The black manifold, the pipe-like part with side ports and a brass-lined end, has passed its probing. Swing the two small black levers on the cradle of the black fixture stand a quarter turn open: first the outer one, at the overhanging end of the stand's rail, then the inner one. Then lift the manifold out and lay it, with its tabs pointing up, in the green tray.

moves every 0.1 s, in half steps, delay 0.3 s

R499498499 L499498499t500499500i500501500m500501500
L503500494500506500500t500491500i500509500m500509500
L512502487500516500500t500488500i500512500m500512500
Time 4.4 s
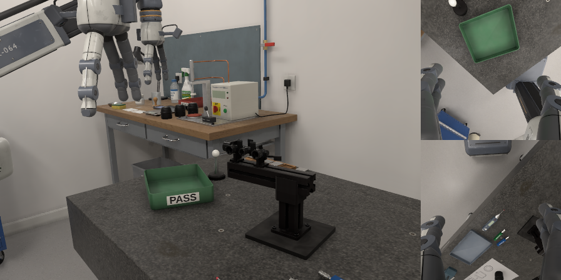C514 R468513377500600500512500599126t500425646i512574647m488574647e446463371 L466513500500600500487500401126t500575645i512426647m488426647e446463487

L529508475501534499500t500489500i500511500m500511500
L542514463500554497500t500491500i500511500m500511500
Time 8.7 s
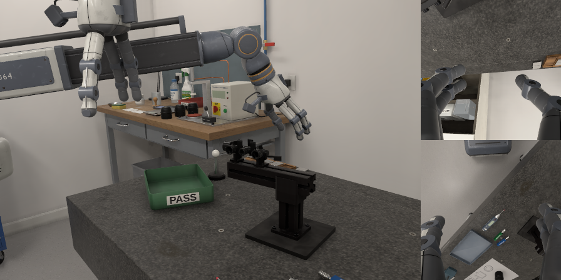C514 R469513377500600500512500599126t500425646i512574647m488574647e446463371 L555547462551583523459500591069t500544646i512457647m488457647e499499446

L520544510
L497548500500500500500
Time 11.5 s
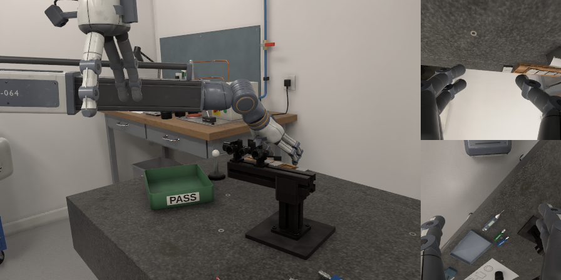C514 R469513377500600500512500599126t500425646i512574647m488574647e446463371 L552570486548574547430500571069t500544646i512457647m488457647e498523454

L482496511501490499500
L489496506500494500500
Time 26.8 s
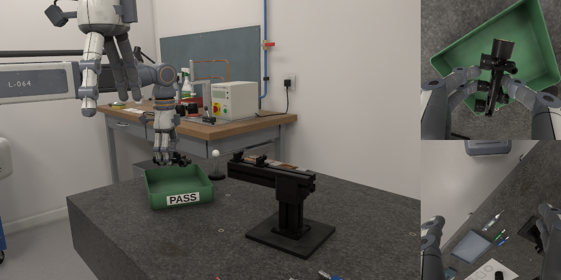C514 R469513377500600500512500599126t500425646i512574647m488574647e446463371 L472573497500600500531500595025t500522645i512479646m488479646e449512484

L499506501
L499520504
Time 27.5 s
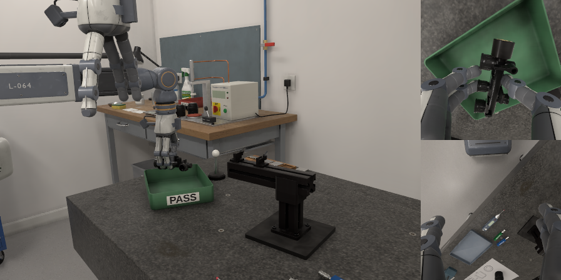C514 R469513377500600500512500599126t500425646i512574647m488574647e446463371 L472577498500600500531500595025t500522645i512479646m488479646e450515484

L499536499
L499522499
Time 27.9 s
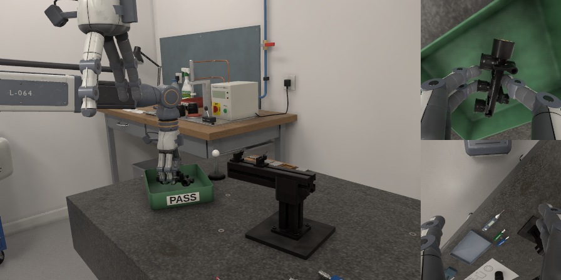C514 R469513377500600500512500599126t500425646i512574647m488574647e446463371 L473589499499600500531500595025t500522645i512479646m488479646e451525486

L499504499
hold
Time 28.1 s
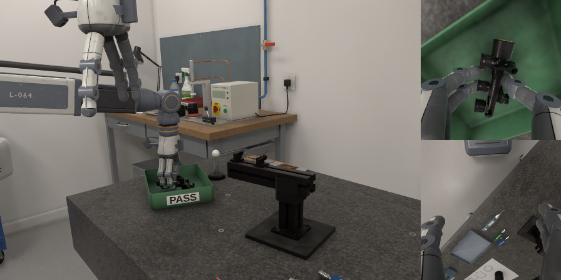C514 R469513377500600500512500599126t500425646i512574647m488574647e446463371 L473592499500600500531500595025t500522645i512479646m488479646e451528486

hold
hold
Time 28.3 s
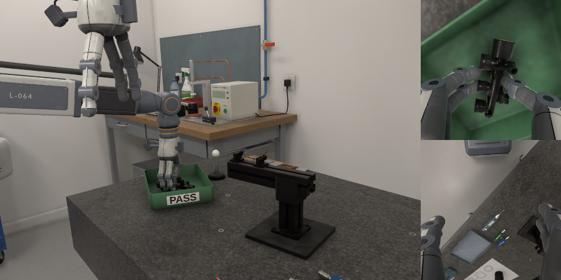C514 R469513377500600500512500599126t500425646i512574647m488574647e446463371 L473594499500600500531500595025t500522645i512479646m488479646e451529486

hold
hold
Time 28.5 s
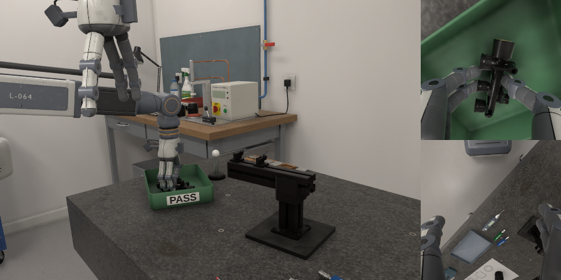C514 R469513377500600500512500599126t500425646i512574647m488574647e446463371 L473594499500600500531500595025t500522645i512479646m488479646e451529486

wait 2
Lt500491497i500507498m500507498
Lt500501500i500501500m500501500
Lt500502500i500499500m500498500
Lt500502500i500497500m500497500
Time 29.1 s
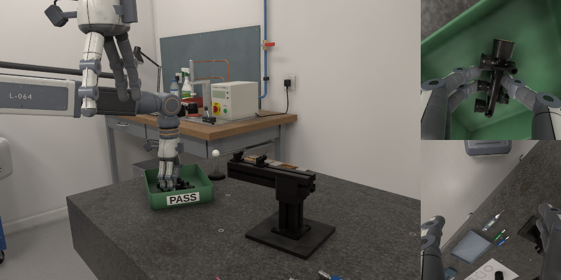C514 R469513377500600500512500599126t500425646i512574647m488574647e446463371 L473594499500600500531500595025t500522645i512479646m488479646e451529486

Lt500503500i500496500m500495500
Lt500507500i500491500m500491500
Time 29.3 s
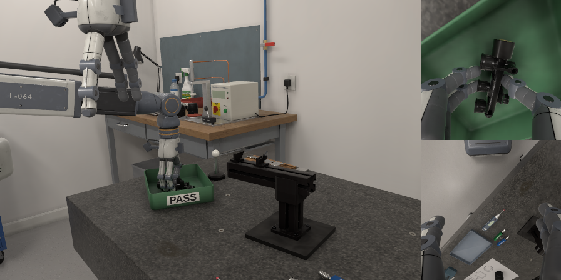C514 R469513377500600500512500599126t500425646i512574647m488574647e446463371 L473594499500600500531500595027t500523645i512479646m488479646e451529486

Lt500512500i500488500m500487500
Lm500490500
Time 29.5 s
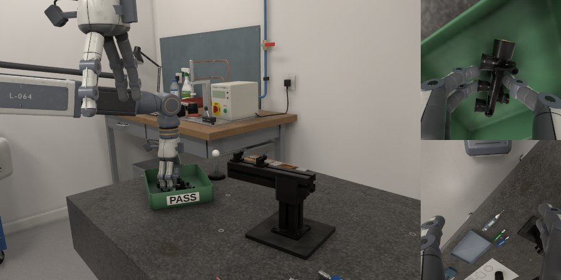C514 R469513377500600500512500599126t500425646i512574647m488574647e446463371 L473594499500600500531500595030t500525645i512478646m488478646e451529486

hold
hold
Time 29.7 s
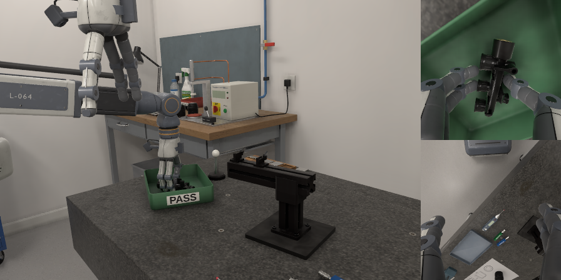C514 R469513377500600500512500599126t500425646i512574647m488574647e446463371 L473594499500600500531500595035t500527645i512475646m488474646e451529486

hold
hold
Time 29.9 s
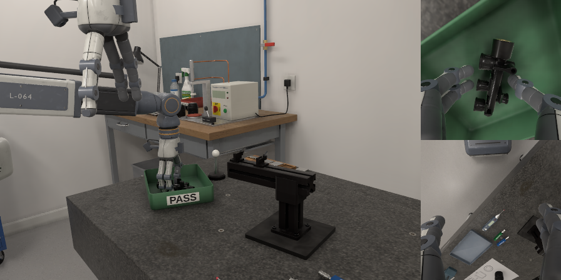C514 R469513377500600500512500599126t500425646i512574647m488574647e446463371 L473594499500600500531500595050t500534645i512467646m488467646e451529486

L499492499
L499486499
L499474499
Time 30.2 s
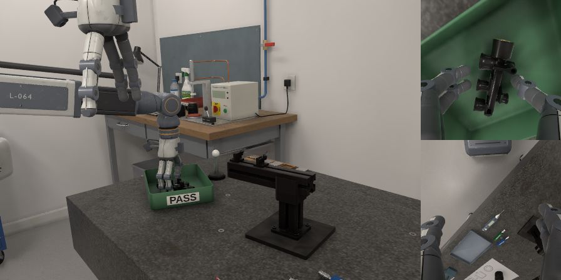C514 R469513377500600500512500599126t500425646i512574647m488574647e446463371 L473594499500600500531500595055t500537645i512465646m488465646e451529486

L497460500
L494440497
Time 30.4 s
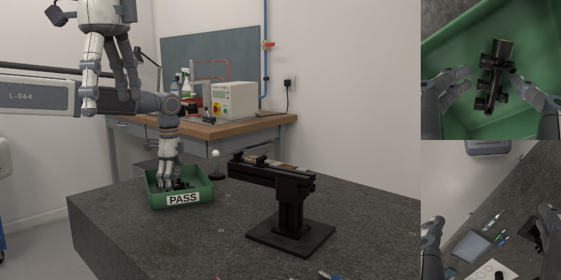C514 R469513377500600500512500599126t500425646i512574647m488574647e446463371 L473593499500600500531500595055t500537645i512465646m488465646e451529486

L490422493
L485408489
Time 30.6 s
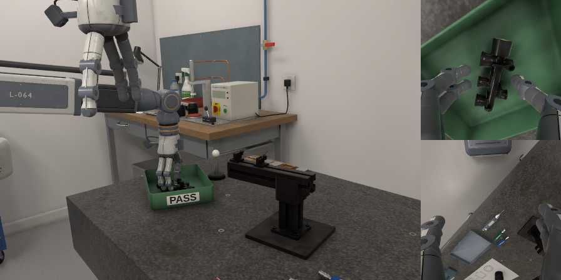C514 R469513377500600500512500599126t500425646i512574647m488574647e446463371 L473591499500600500531500595055t500537645i512465646m488465646e451527486

L481396488
L478390488
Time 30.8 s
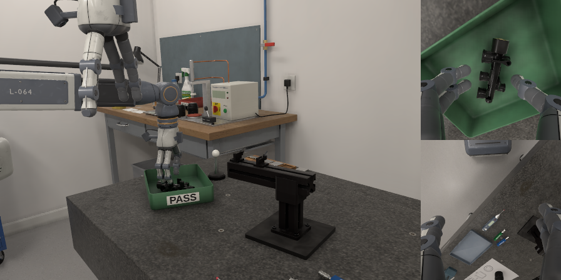C514 R469513377500600500512500599126t500425646i512574647m488574647e446463371 L472584498500600500531500595055t500537645i512465646m488465646e450523486

L478392488
L483408489
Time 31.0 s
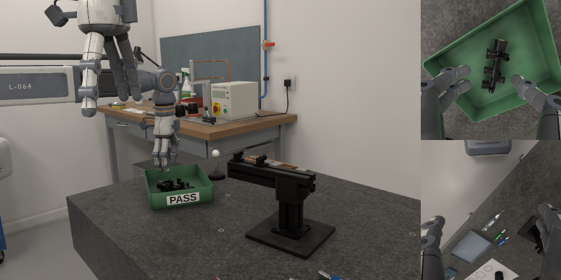C514 R469513377500600500512500599126t500425646i512574647m488574647e446463371 L471575497500600500531500595055t500537645i512465646m488464646e449515484

L487434491
L491460495
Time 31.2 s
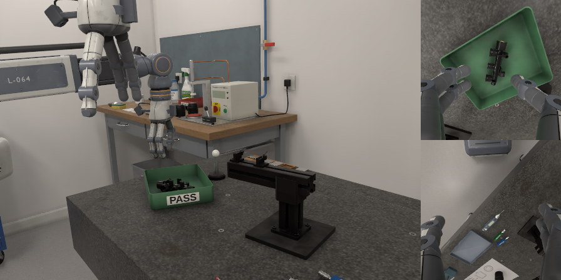C514 R469513377500600500512500599126t500425646i512574647m488574647e446463371 L469563496500600500531500595055t500537645i512465646m488464646e447506483

hold
hold
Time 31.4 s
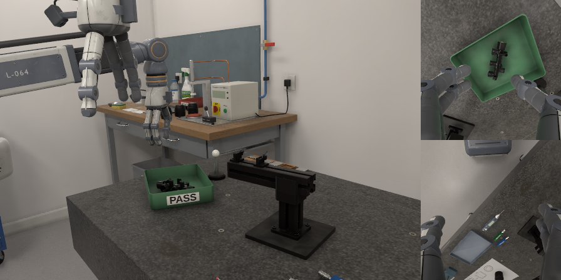C514 R468513377500600500512500599126t500425646i512574647m488574647e446463371 L467555495500600500531500595055t500537645i512465646m488464646e445498482

hold
L499498499
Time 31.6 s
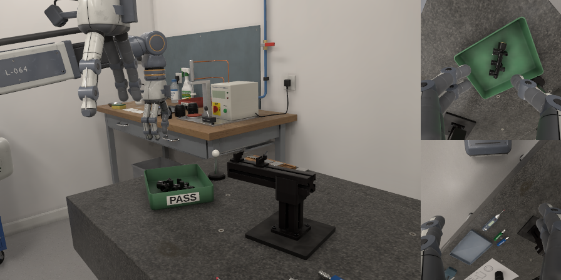C514 R469513377500600500512500599126t500425646i512574647m488574647e446463371 L466551495500600500531500595055t500537645i512465646m488464646e445495482

hold
hold
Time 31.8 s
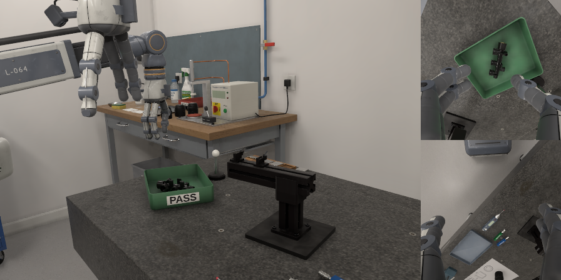C514 R469513377500600500512500599126t500425646i512574647m488574647e446463371 L466551495500600500531500595055t500537645i512465646m488464646e445495482

hold
hold
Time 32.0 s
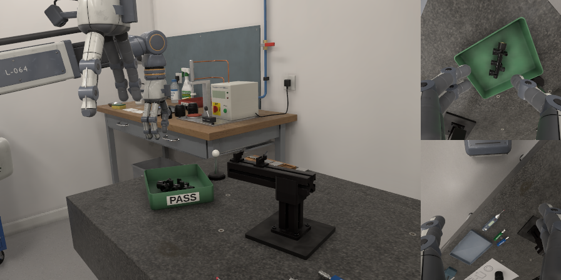C514 R469513377500600500512500599126t500425646i512574647m488574647e446463371 L466551495500600500531500595055t500537645i512465646m488464646e445495482

hold
hold
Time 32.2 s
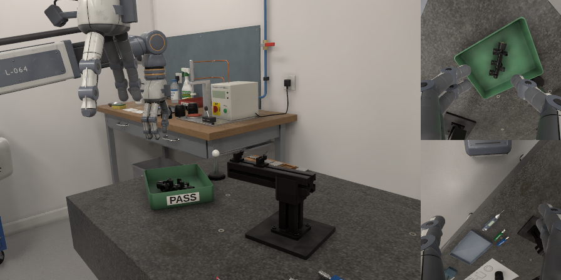C514 R469513377500600500512500599126t500425646i512574647m488574647e446463371 L466552495500600500531500595055t500537645i512465646m488464646e445495482

hold
hold
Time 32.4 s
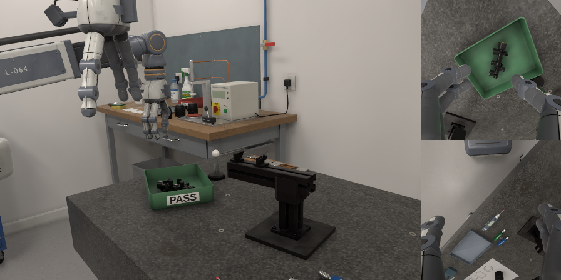C514 R469513377500600500512500599126t500425646i512574647m488574647e446463371 L466552495500600500531500595055t500537645i512465646m488464646e445495482

done
